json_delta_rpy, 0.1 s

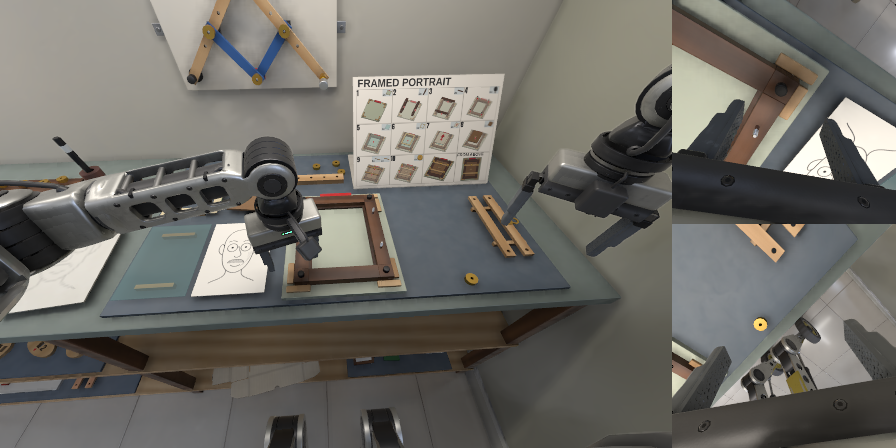R 349 -361 175, 0 0 -100, -57 -82 0, 110. L 387 62 83, 4 0 -100, -30 95 -1, 74. Base. Head -3 48. Camera 119 -5 471, 67 -4 -74, -6 -100 0

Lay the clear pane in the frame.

{"left": {"position": {"x": 18.3, "y": 15.0, "z": -0.6}, "rotation": {"roll": -0.8, "pitch": -3.7, "yaw": 4.0}}}
